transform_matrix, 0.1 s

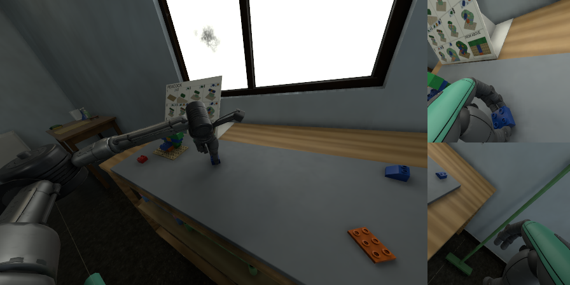R 403 -425 220, 0 0 -100, 100 8 0, 54, tips 15 12 124, 24 81 126, 7 81 125, -10 40 66, -21 39 59. L 569 336 37, 0 0 -100, -73 -68 0, 26, tips 15 -25 124, 23 -66 125, 6 -67 125, -10 -40 64, -21 -39 58. Base. Head 35 12. Camera 254 54 344, 66 56 -50, 53 -82 -22
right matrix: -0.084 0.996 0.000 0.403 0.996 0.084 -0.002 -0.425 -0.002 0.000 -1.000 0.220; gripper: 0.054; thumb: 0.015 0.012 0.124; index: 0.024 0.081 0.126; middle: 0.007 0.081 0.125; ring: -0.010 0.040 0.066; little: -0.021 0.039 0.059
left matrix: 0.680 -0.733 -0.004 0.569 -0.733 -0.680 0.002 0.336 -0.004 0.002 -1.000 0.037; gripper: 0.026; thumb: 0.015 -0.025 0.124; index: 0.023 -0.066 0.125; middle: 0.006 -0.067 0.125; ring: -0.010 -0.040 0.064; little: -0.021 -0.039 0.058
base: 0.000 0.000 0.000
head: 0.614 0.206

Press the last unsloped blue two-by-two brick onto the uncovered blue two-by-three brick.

right index: 0.024 0.081 0.125; middle: 0.007 0.082 0.125; ring: -0.010 0.040 0.065
left matrix: 0.680 -0.733 -0.004 0.569 -0.733 -0.680 0.002 0.337 -0.004 0.002 -1.000 0.047; gripper: 0.011; thumb: 0.017 -0.049 0.117; index: 0.022 -0.052 0.121; middle: 0.006 -0.055 0.121; ring: -0.010 -0.040 0.062; little: -0.020 -0.040 0.056
